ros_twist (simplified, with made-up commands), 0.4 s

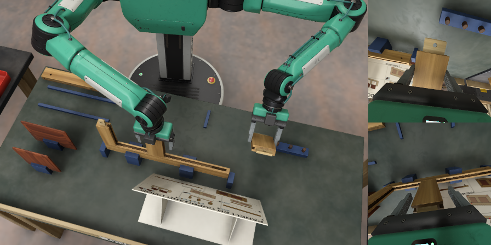R 636 38 189, 0 0 -100, 16 99 0, 95. L 580 391 157, 61 -10 -79, 13 99 -2, 73. Base. Camera 1111 188 1244, -47 -6 -88, -11 99 -1

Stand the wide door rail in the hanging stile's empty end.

right_twist: {linear: {x: 0.000, y: 0.000, z: 0.000}, angular: {x: 0.00, y: 0.00, z: 0.00}}
right_gripper: {position: 0.095}
left_twist: {linear: {x: 0.044, y: -0.119, z: 0.058}, angular: {x: -0.09, y: -0.71, z: -0.02}}
left_gripper: {position: 0.063}
cmd_vel: {linear: {x: 0.000, y: 0.000}, angular: {z: 0.000}}
